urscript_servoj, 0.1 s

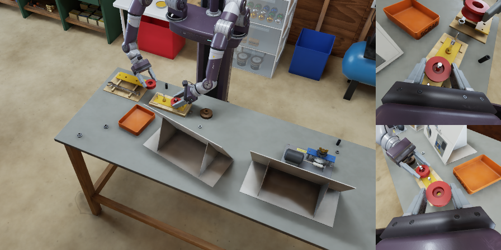R joints 15 36 40 82 -94 -53 -154, 519 -130 117, 38 72 -58, 89 -46 1, 58. L joints 0 38 63 53 -91 -46 -146, 528 30 50, 30 -72 -63, -93 -38 -1, 59. Torso joints 782. Base. Camera 1755 644 1452, -60 -26 -76, -41 91 1
servoj([0.2659, 0.6313, 0.7006, 1.4370, -1.6336, -0.9220, -2.6873]) # right
rq_move(97) # right
servoj([0.0039, 0.6610, 1.0976, 0.9167, -1.5950, -0.8045, -2.5408]) # left
rq_move(96) # left
set_torso([0.782])
set_base([0.000, 0.000, 0.0000])

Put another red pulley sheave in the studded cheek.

servoj([0.2660, 0.6316, 0.7000, 1.4366, -1.6341, -0.9223, -2.6864]) # right
rq_move(124) # right
servoj([0.0032, 0.6640, 1.0968, 0.9150, -1.5950, -0.8041, -2.5400]) # left
rq_move(55) # left
